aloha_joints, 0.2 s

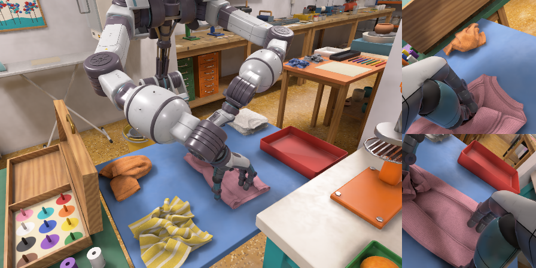R joints 92 33 -79 53 110 -70 -79, 851 -237 26, 0 -7 -100, 1 100 -7, 82, tips 21 7 153, 30 109 155, 6 109 155. L joints 95 17 -92 84 97 -50 -39, 660 -181 45, -1 0 -100, 13 99 0, 0, tips 12 -61 148, 31 -61 153, 6 -73 157. Torso joints 484. Base. Camera 1302 -621 585, -73 46 -51, 55 83 -5
[1.656, 0.305, -1.612, 1.464, 1.692, -0.872, -0.682, 0.00, 0.012, -0.061, 0.148, 0.031, -0.061, 0.153, 0.006, -0.073, 0.157, 1.600, 0.584, -1.381, 0.923, 1.917, -1.224, -1.385, 0.69, 0.021, 0.007, 0.153, 0.030, 0.109, 0.155, 0.006, 0.109, 0.155, 0.484, 0.000, 0.000, 0.000]

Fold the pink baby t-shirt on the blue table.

[1.656, 0.305, -1.612, 1.464, 1.692, -0.872, -0.682, 0.00, 0.025, -0.083, 0.138, 0.029, -0.044, 0.144, 0.006, -0.055, 0.149, 1.599, 0.583, -1.380, 0.921, 1.916, -1.224, -1.387, 0.69, 0.021, 0.007, 0.153, 0.030, 0.109, 0.155, 0.006, 0.110, 0.155, 0.484, 0.000, 0.000, 0.000]
